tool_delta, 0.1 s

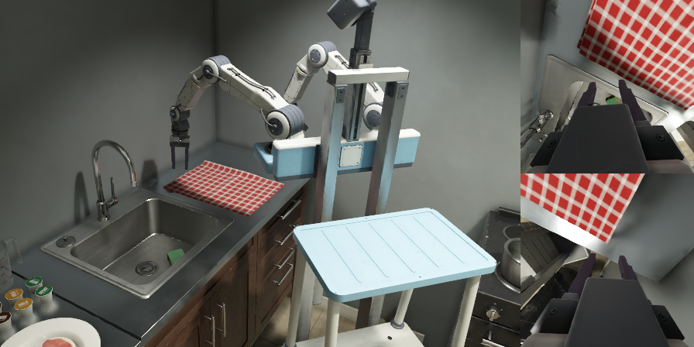R 135 835 1799, 0 100 0, 10 0 100, 44. L -324 836 1692, -5 100 -1, 100 5 7, 42. Camera 1886, 1 45 89, 100 -3 0

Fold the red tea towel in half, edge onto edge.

R505496526500500465501 L454578522494501519500
